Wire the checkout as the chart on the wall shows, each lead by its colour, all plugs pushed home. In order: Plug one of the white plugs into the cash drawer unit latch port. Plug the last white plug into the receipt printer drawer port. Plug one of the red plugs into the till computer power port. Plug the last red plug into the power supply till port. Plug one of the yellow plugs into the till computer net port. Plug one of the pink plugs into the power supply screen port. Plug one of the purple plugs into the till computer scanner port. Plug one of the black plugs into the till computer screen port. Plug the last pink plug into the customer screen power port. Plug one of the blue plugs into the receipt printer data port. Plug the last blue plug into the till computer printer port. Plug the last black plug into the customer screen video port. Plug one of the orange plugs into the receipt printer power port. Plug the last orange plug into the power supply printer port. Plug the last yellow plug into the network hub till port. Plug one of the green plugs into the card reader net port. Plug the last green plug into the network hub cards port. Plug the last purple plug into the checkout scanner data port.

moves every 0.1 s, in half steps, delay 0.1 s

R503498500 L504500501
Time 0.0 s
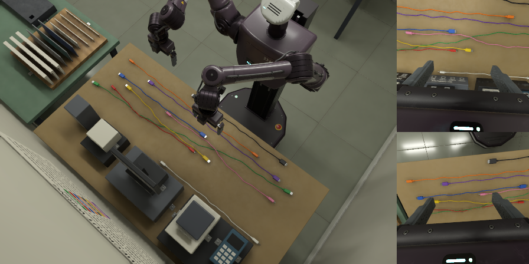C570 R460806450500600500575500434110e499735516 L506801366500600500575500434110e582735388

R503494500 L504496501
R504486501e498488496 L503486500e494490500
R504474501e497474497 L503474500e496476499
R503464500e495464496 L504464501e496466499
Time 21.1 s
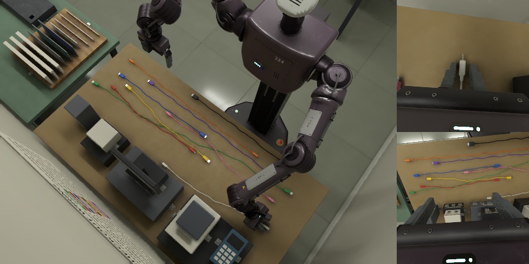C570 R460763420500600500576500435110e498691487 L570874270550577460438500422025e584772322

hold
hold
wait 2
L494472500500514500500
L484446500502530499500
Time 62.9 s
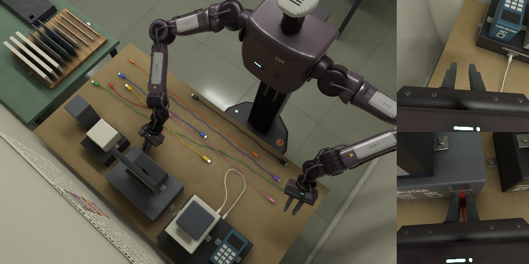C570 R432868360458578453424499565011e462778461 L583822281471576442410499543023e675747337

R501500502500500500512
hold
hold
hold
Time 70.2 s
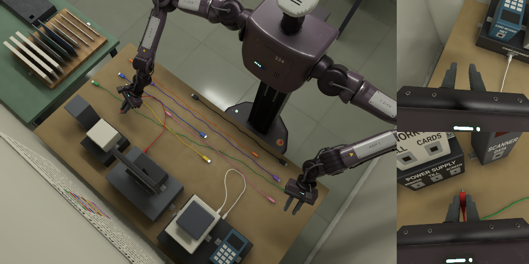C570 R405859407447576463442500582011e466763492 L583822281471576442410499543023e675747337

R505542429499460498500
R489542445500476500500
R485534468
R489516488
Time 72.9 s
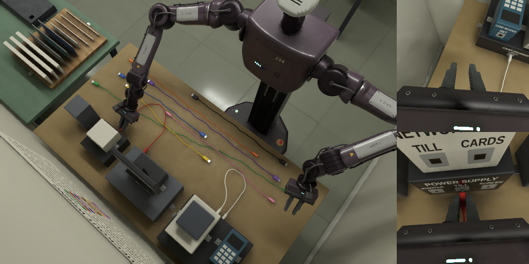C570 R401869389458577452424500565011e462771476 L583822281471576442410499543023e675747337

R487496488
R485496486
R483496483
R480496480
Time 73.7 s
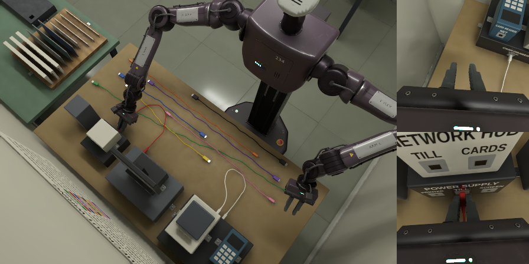C570 R400869388459577452424500565011e462772474 L583822281471576442410499543023e675747337

hold
hold
R499498498500500500512
R499496496498502501500
hold
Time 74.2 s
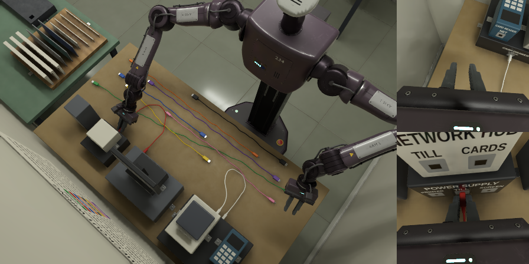C570 R400869388459577452424500565011e462772474 L583822281471576442410499543023e675747337

hold
hold
R501498502
hold
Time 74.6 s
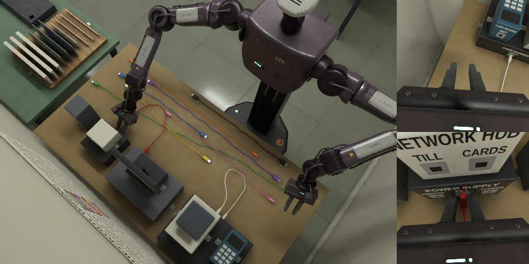C570 R400869387458577452425500566023e462772474 L583822281471576442410499543023e675747337

R511484512
R522464526
R542444535500494500500
R566434535500488500500
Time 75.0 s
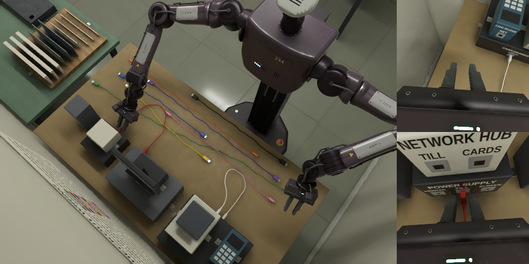C570 R402865390458577452425500566023e462769479 L583822281471576442410499543023e675747337

R587442520500476500500
R604458497500462500504
R613472478499454498500
R617480472499452498500
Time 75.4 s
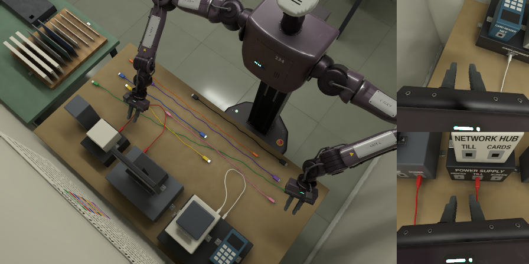C570 R420853394467576445414500551023e466761493 L583822281471576442410499543023e675747337

R618484471500450500500
R618484471500450500500
R614490466500450500500
R609500458499448498500
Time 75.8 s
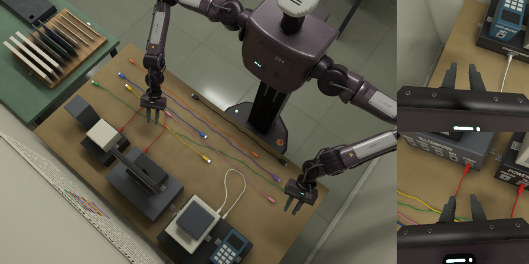C570 R446849387489576436401500516027e468759497 L583822281471576442410499543023e675747337

R603512447499446498500e475518447
R595522441500448500500
R591524436500448500500
R592528441502448499500
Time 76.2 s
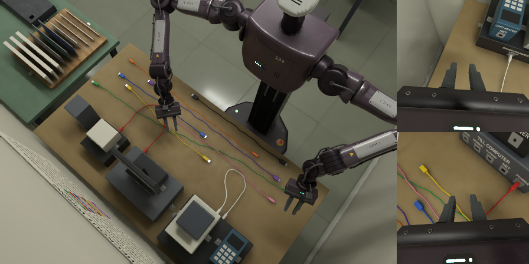C570 R469851376515576437403500476027e464763487 L583822281471576442410499543023e675747337

R593526442500448500500
R592524444500448500500
R575520452500456500500
R552514465500470500500
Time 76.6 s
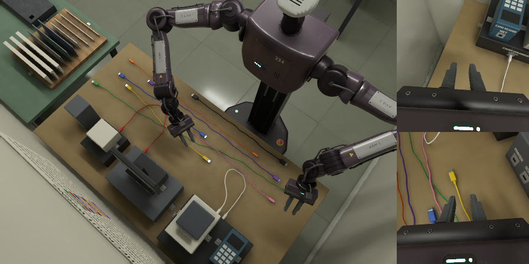C570 R489858363539576448420500439027e460770466 L583822281471576442410499543023e675747337

R528506483500484500500
R511502498500494500500
R501500504
R498498504499500498500
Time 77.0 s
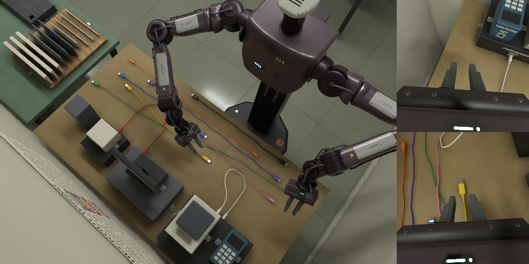C570 R497860357547576455431500428027e460772457 L583823281471576442410499543023e675747337

hold
hold
R510512494500498500500
R527532479501494502500
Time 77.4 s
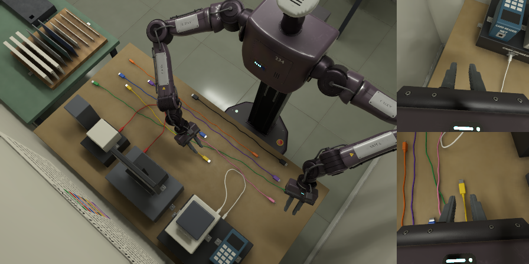C570 R497860358547576455431500428027e460772457 L583822281471576442410499543023e675747337

R536544471501492502500
R536546468500492503500
R527540479
R512530492500498500500
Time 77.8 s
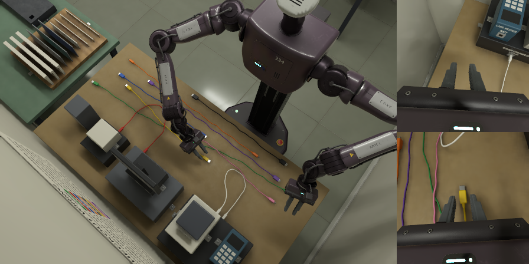C570 R503869352549577458435500424027e463777447 L583822281471576442410499543023e675747337

R501518502
R500512506
R498506504
hold
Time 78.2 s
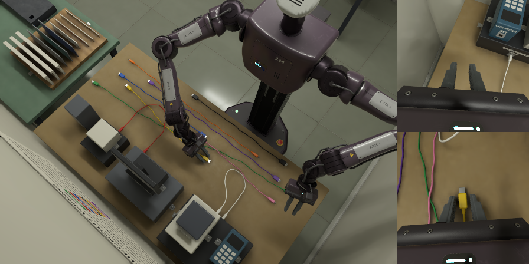C570 R505874350549577459435500424027e465780444 L583822281471576442410499543023e675747337

hold
R501500502500500500473
hold
hold
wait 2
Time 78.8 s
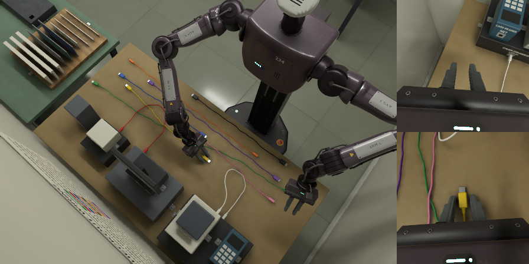C570 R505874350549577459435500424027e465780444 L583822281471576442410499543023e675747337

R500500503
hold
hold
R486472493500512500500
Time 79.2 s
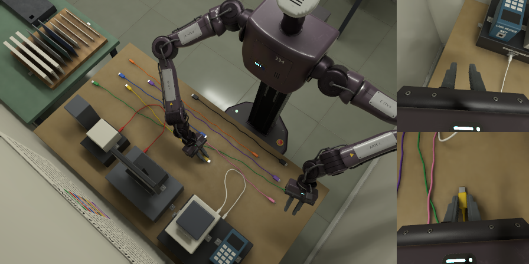C570 R505874350549577459435500424015e465780444 L584822281471576442410499543023e675747337

R470446487500526500500
R454440493498540501500
R443452502498552501500
R438468512499556498500
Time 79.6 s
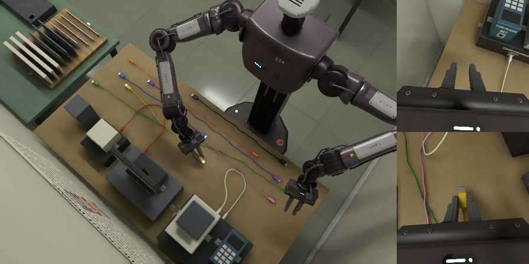C570 R497864348537577448419500441015e462777450 L583823281471576442410499543023e675747337

R438482520499556498500
R438490523500558500500e500494545
R439494524500558500500
R439496527498556501500
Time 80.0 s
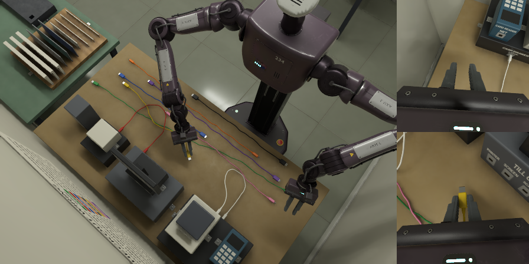C570 R483860352512577437402500482015e461776463 L583822281471576442410499543023e675747337

R437496528498556501500
R439496530500556500500
R439496530501556502500
R436498530501558502500
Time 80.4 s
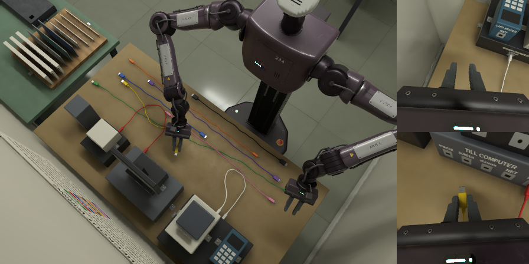C570 R469860358484577438403500525015e462776470 L583822281471576442410499543023e675747337

R435504525500556500500
R430524505498548501500
R427540487498538501500
R446542478500522500500
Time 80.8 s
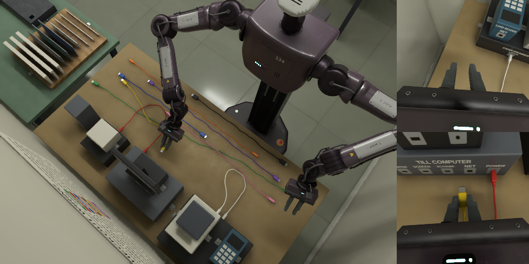C570 R454863360461576449420500561015e463779469 L584822281471576442410499543023e675747337

R469532477
R487516488
hold
R503498503
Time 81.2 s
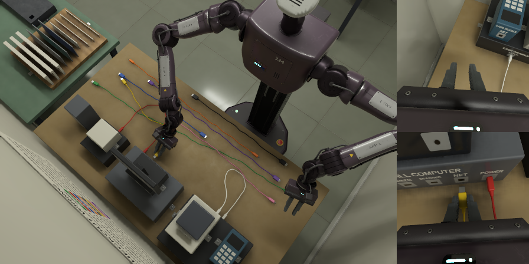C570 R447870356458577452425500566015e464783461 L583822281471576442410499543023e675747337

hold
hold
hold
hold
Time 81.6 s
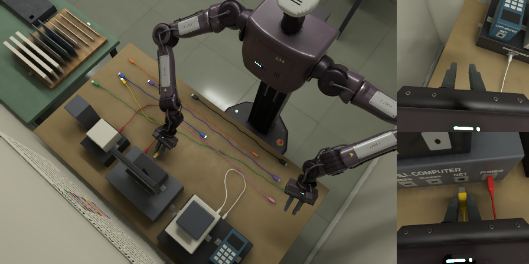C570 R447870356458577451424500565015e464783461 L583822281471576442410499543023e675747337

R501498504
hold
hold
hold
